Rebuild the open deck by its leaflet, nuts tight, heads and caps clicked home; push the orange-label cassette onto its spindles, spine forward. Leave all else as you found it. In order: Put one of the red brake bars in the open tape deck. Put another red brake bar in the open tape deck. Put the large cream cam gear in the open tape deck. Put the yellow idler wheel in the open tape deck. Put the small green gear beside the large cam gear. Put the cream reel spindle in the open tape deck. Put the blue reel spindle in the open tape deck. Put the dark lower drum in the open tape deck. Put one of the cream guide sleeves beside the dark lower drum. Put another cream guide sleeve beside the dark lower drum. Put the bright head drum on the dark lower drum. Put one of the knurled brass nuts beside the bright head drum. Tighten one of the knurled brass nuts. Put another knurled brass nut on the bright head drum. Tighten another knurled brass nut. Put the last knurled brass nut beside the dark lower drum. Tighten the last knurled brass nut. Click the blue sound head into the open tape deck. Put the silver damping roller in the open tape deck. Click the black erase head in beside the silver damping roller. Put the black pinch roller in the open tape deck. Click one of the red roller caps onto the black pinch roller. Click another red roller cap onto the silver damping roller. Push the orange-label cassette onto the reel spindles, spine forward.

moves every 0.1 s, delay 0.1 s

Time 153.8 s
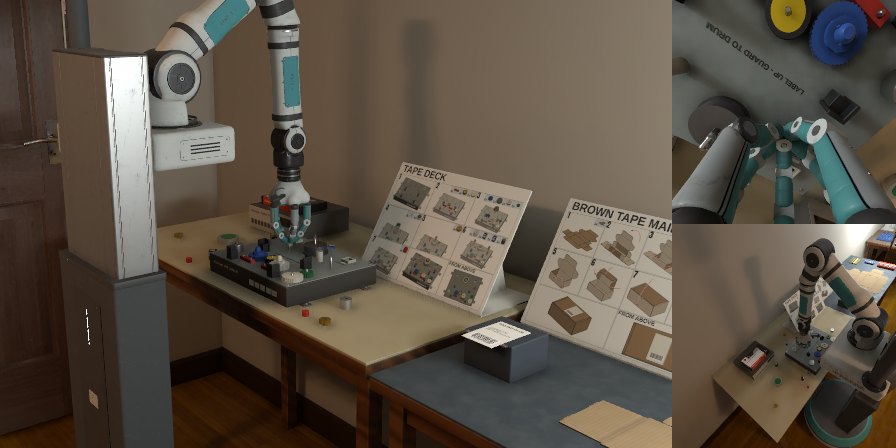C515 R471649770500600500466500594011t500486646i512495646m508510647r492511646l488496646e460485760

R499505498t500509496m493489493r505489494l512503493
R500505499
R500503499
hold
hold
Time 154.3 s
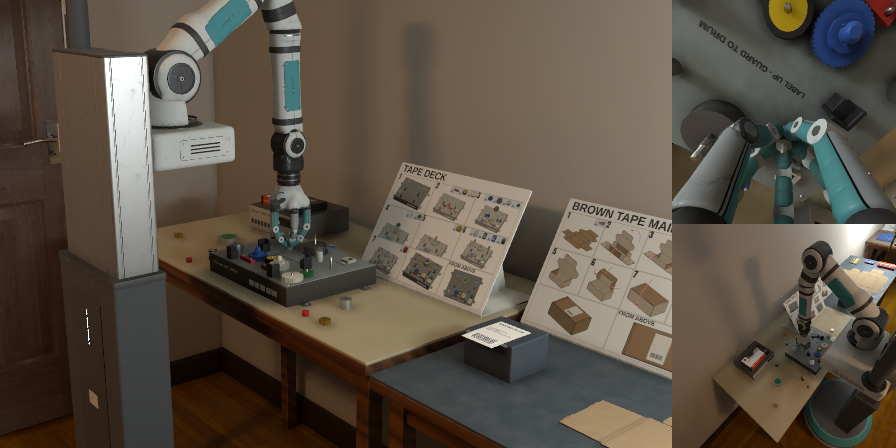C515 R471651769500600500466500594011t500487647i512496646m508511647r492511647l488495646e461488761

Rt500506497i491503495m495492495r504492496l509503495
Rt500502499i497501499m499498499r501498499l503501499
Rt500499500i501500500m501500500r500501500l499500500
Rm501500500
Rt500499500m500501500r499500500
Rt500499500i501500500m500501500r499501500l499500500
R500500499t500497500i503499500m502503500r497503500l497499500
Rt500493499i508498499m505506499r495506499l492498499
Rt500491500i510497500m506508500r494508500l490497500
Rt500489500i511497500m507509500r494509500l489497500
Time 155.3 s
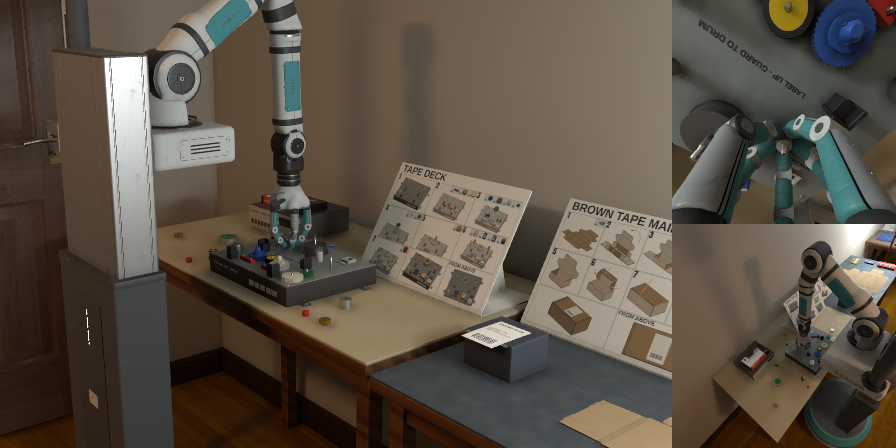C515 R471652770500600500466500594020t500482647i516494646m510514647r489515647l484494646e462488761

Rt500489500i511497500m507509500r494509500l489497500
Rt500489500i511497500m507509500r494509500l489497500
Rt500489500i512496500m507510500r493510500l489496500
Rt500489500i512496500m507510500r493510500l488496500
Rt500492500
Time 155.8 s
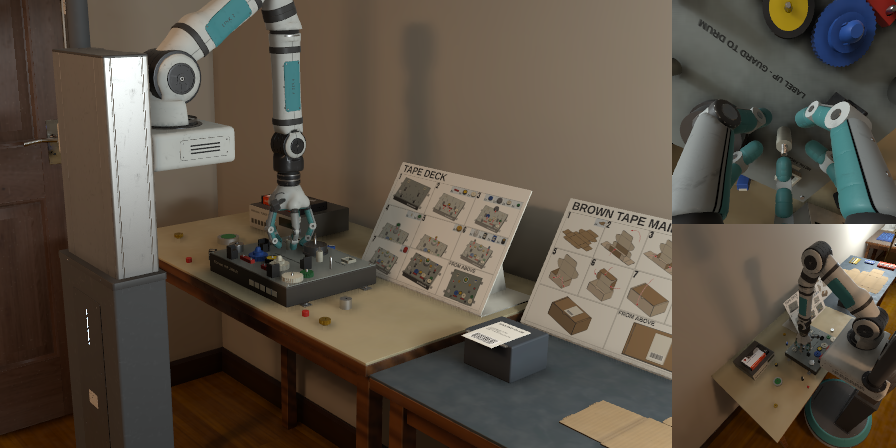C515 R471652770500600500466500594053t500465647i533490646m520528647r480528646l468490646e462488761

hold
Rm502503500
Ri501500501r499501500l498499501
Rm502503500
Rm502504500
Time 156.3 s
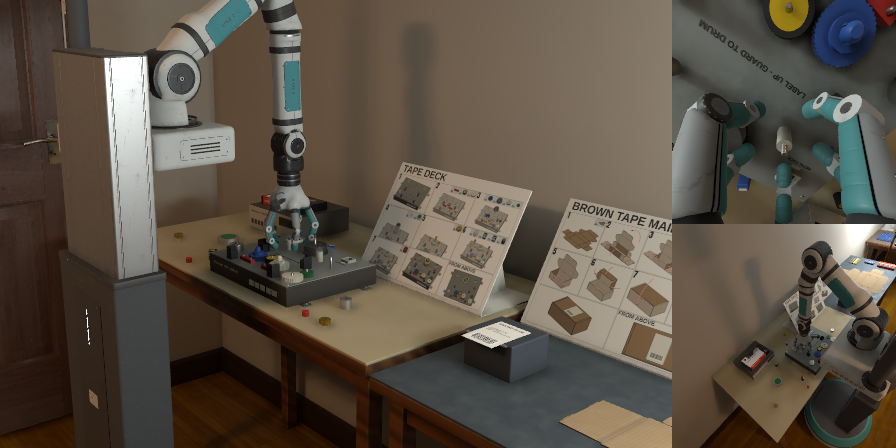C515 R471651770500600500466500594069t500457647i541487646m525533646r475535646l459487646e462488761

hold
Rm502504501l499499500
R500498499m502504501
R499490499m502505501l498498500
R499483500
R498480502m499500500l500500499
R496482503m499498500l501501500
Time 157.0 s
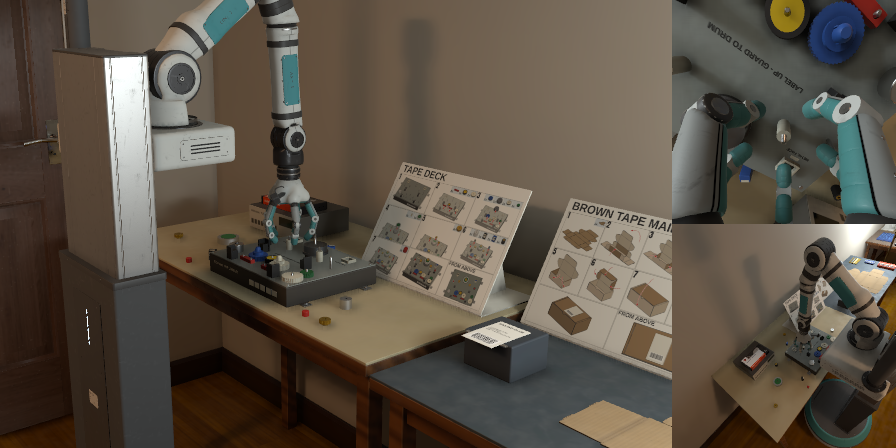C515 R471647770500600500466500594072t500457647i541487647m527538647r475535646l457486647e459484759

R494485506
R491488510
R488492514
R485495517
R481497523
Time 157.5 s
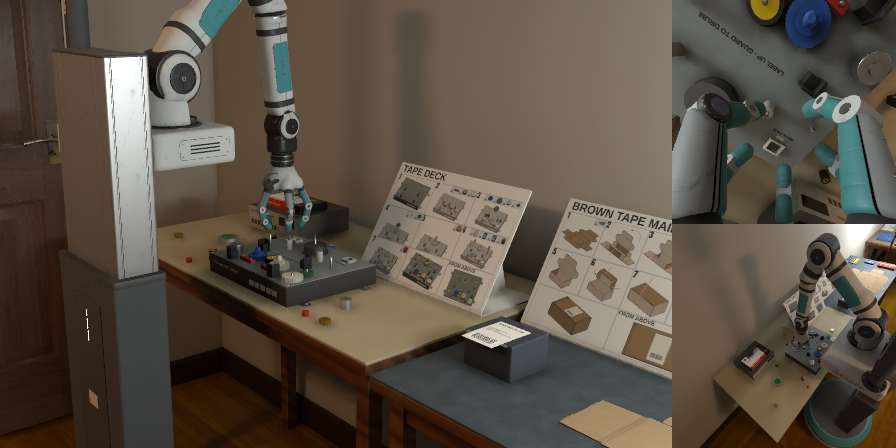C515 R466640776500600500466500594071t500457647i541487647m526536647r475535646l459487647e452478759

R476499529
R470500535
R467499539
R466499540
R467499540
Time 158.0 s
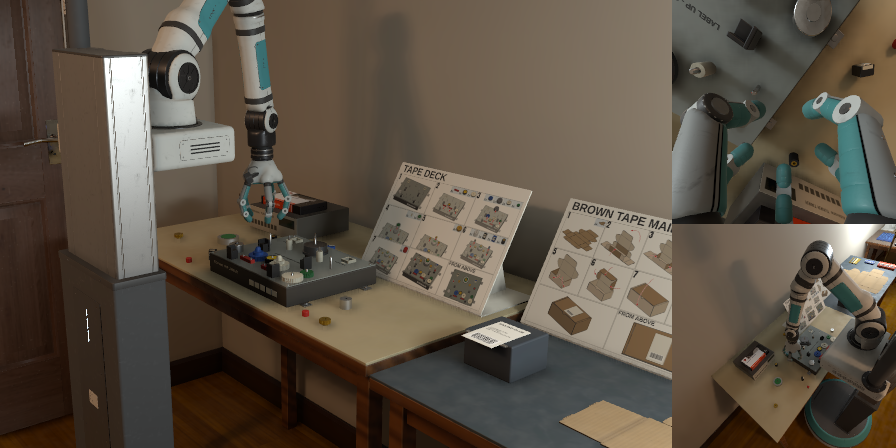C515 R451640795500600499466501594071t500457647i541487647m526536647r475535646l459487647e439479769

R467499540
R468499539
R471499536
R474499531
R478499526
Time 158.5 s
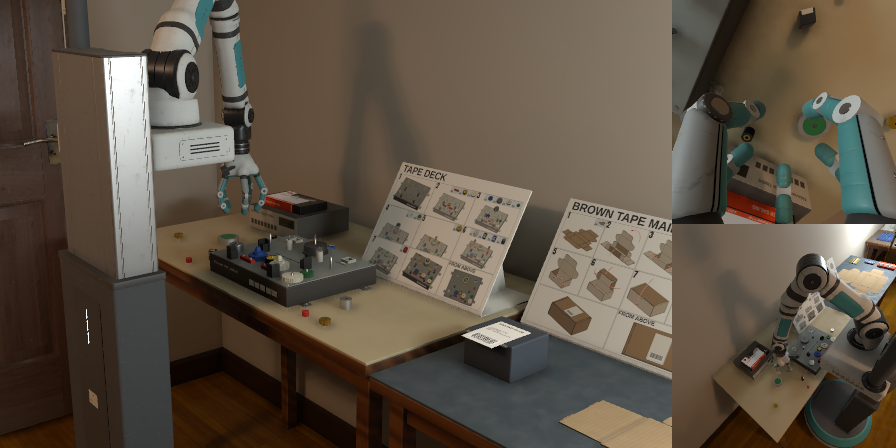C515 R434640816500600499466501594071t500457647i541487647m526536647r474535646l459487647e425482778

R482501522
R485504517
R489507513
R493510507
R496510503
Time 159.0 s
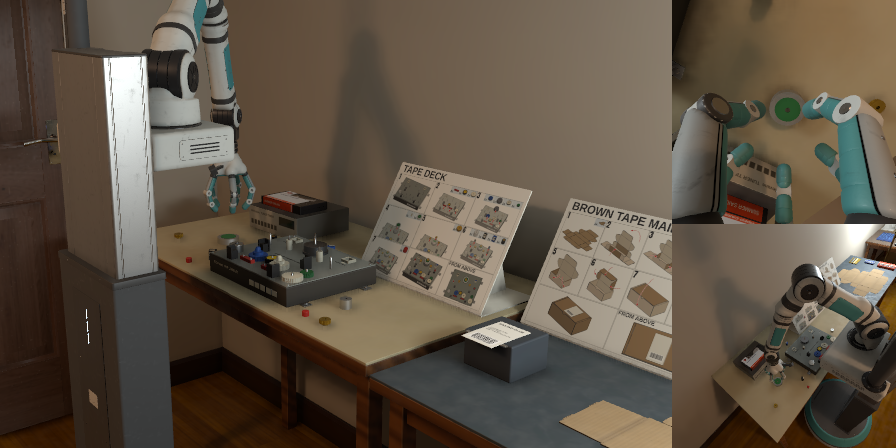C515 R425643827500600499466501594071t500457647i541487647m526536647r474535646l459487647e419487784

R498506501
hold
hold
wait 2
R499509498
R499519498
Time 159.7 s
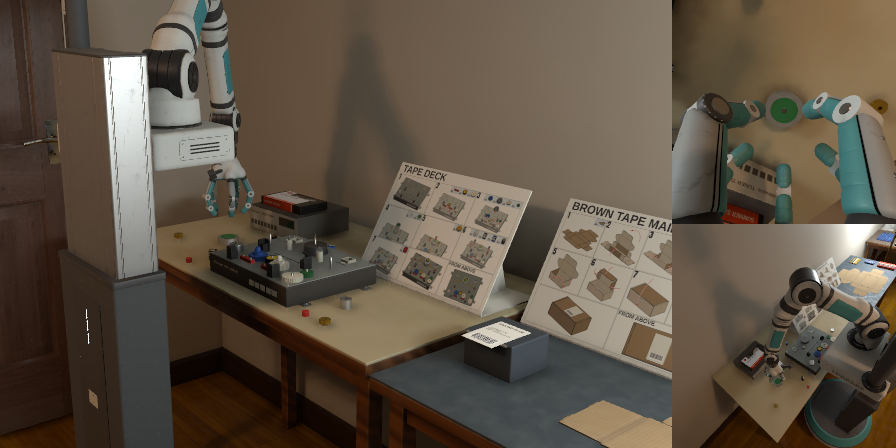C515 R425645828500600500466500594071t500457647i541487647m526536647r474535646l459487647e419490786

R499527498
R500529499
R500527499
R500523499
R500517498
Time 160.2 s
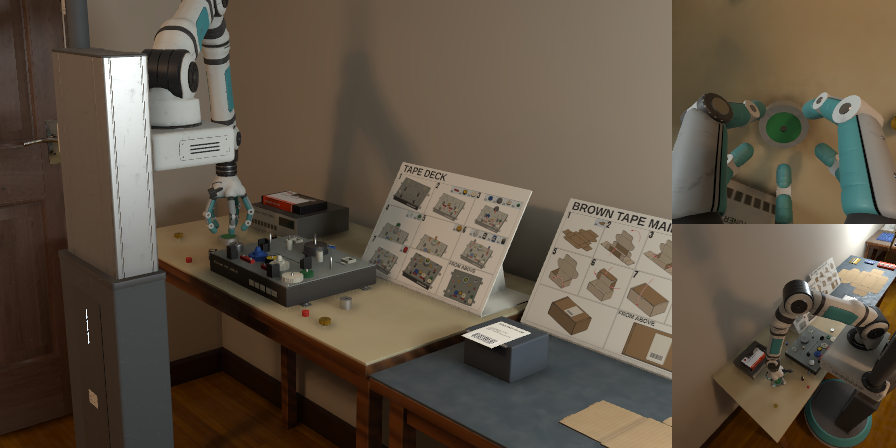C515 R424659828500600499466500594071t500457647i541487647m526536647r474535646l459487647e420501793

R500511498
R500505498
R499501499
hold
R500499499
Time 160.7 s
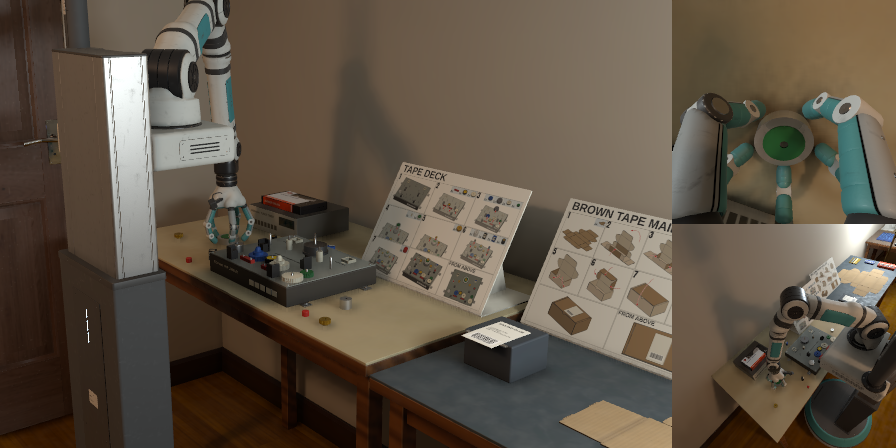C515 R424665828500600500466500594071t500457647i541487647m526536647r474535646l459487647e420506795

Rt500502500i497500500m499498500r501499500l502501500
Rt500505500i494501500m497495500r503496500l505502500
Rt500505500i494502500
Rt500505500i495502500m497495500r503496500l505501500
Rt500505500i494502500m496495500r503496500l505501500
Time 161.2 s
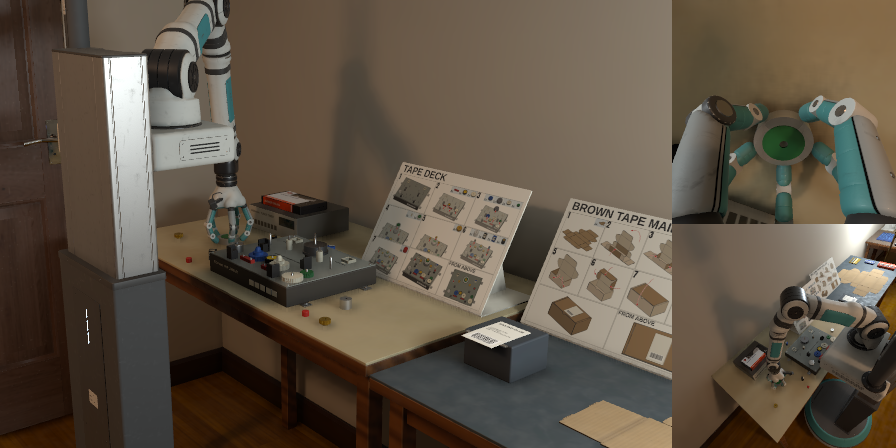C515 R424665828500600500466500594062t500461647i536488647m523532647r477532646l463488647e420506795

Rt500505500i494502500m496495500r503496500l505501500
Rt500503500i497501500m499499500r503496500l501500500
Ri497501499m498498499r501499500l502501499
Rt500507497i490503496m494492496r505494497l510503496
Rt500512495i484505493m489486493r509488494l517505493
R500498499t500515494i480506491m487482491r511484492l521507492
R500490499
R500481499t500513495m488483492l519507493
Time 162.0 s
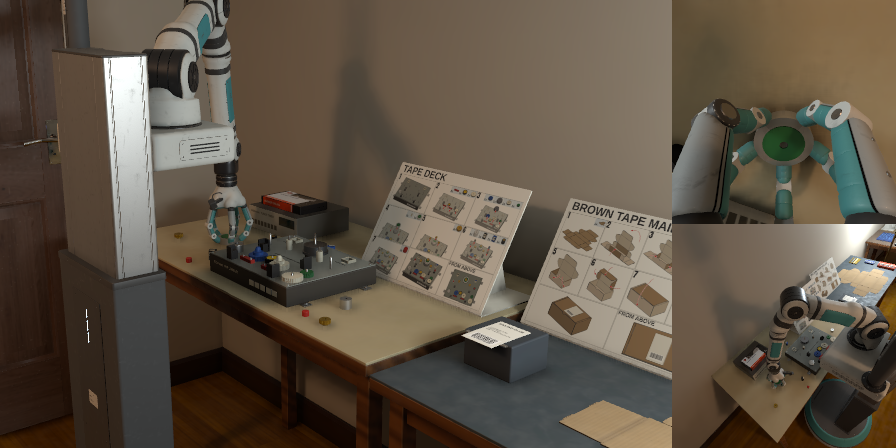C515 R424665828500600500466500594053t500466646i532490647m521528647r480528646l466489646e420506795

R500472498r511485493
R500466498
R501466498
R502470497
R503474495
